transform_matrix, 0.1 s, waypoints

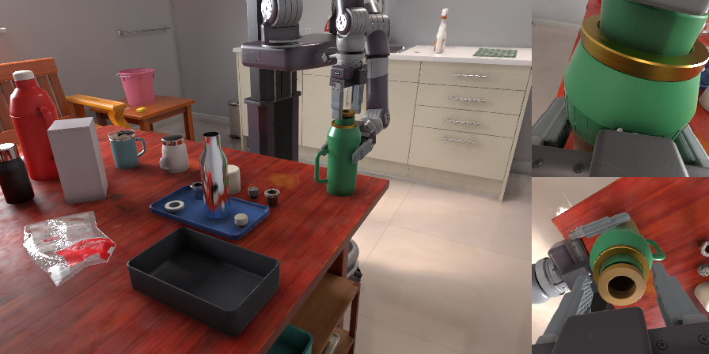R 362 -282 978, -1 1 -100, -11 -99 -1, 70. L 359 -299 862, 3 -98 -22, -100 -3 0, 87. Base. Camera 894 -1173 1252, -62 66 -41, 74 67 -3
right matrix: 0.994 -0.109 -0.007 0.362 -0.109 -0.994 0.006 -0.282 -0.008 -0.005 -1.000 0.978; gripper: 0.070
left matrix: 0.011 -0.999 0.032 0.359 -0.215 -0.034 -0.976 -0.299 0.977 0.004 -0.215 0.862; gripper: 0.087
base: 0.000 0.000 0.000

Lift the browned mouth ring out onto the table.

right matrix: 0.993 -0.116 -0.008 0.362 -0.116 -0.993 -0.002 -0.282 -0.008 0.003 -1.000 0.978; gripper: 0.047
left matrix: 0.012 -1.000 0.023 0.359 -0.206 -0.025 -0.978 -0.298 0.978 0.006 -0.207 0.862; gripper: 0.073
base: 0.000 0.000 -0.001
